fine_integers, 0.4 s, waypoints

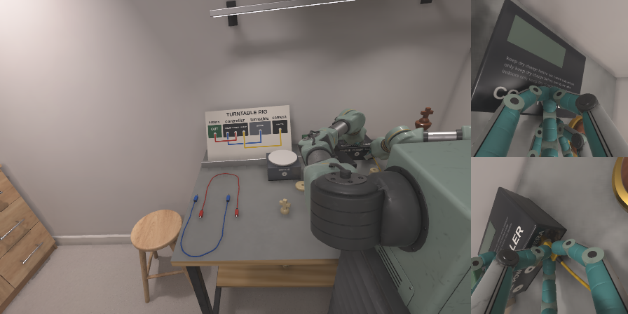R 697 -160 44, 73 -2 -68, -68 1 -73, 4, tips 0 -6 144, 12 5 145, -11 6 145. L 745 -102 85, 58 -39 -71, 59 -40 70, 0, tips 0 6 147, 5 -3 147, -5 -3 147. Base. Camera -232 342 629, 85 11 -51, 6 -99 -10
69682,-15986,4419,-17308,17583,-7740,438,0,-566,14351,1177,492,14532,-1078,561,14499,74526,-10161,8509,21367,11261,4634,0,0,562,14680,529,-302,14663,-514,-275,14698,0,0,0

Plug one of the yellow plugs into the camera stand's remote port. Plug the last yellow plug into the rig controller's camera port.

68885,-16033,5458,-17279,17602,-7709,822,0,-616,14336,1285,612,14560,-1184,685,14530,73295,-6223,11472,21727,12439,4381,3309,0,-1866,13081,-2398,1346,12199,2420,1448,12144,11,-51,1
